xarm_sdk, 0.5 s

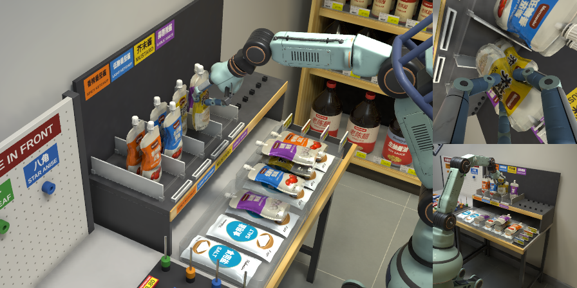R 646 46 337, 61 -1 -79, 79 0 61, 40, tips 0 -16 145, 23 9 147, -39 20 147. Base. Camera 9 1290 1214, 34 -72 -60, -89 -46 4
arm.set_servo_cartesian([645.7, 45.7, 337.3, 142.5, 0.5, 89.4])
arm.set_gripper_position(241)
arm.move_thumb(0.0, -16.2, 145.5)
arm.move_index(23.0, 9.5, 147.0)
arm.move_middle(-38.6, 19.5, 146.8)
base.move(0.0, 0.0, 0.0)

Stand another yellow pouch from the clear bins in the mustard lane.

arm.set_servo_cartesian([654.3, 45.3, 338.1, 142.1, 0.6, 89.4])
arm.set_gripper_position(131)
arm.move_thumb(0.0, -15.4, 145.3)
arm.move_index(16.0, 8.9, 144.9)
arm.move_middle(-31.5, 17.7, 145.7)
base.move(0.0, -0.1, 0.0)
